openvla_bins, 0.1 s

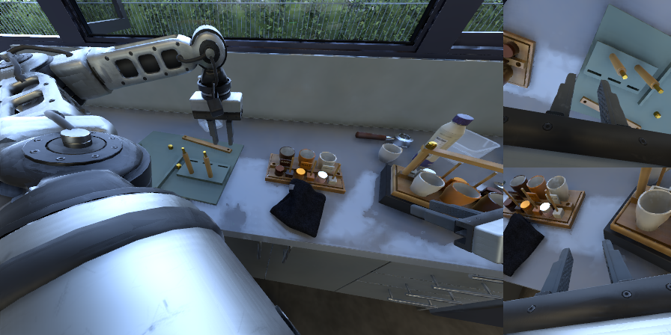R 377 88 358, -19 -16 97, 97 -16 16, 41. L -78 -76 460, 0 70 72, -100 -5 6, 31. Base. Head 48 45. Camera 439, 0 -71 -71

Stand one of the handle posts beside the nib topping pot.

128 128 128 128 128 128 95 114 128 127 128 127 126 72 128 128 128 128 128
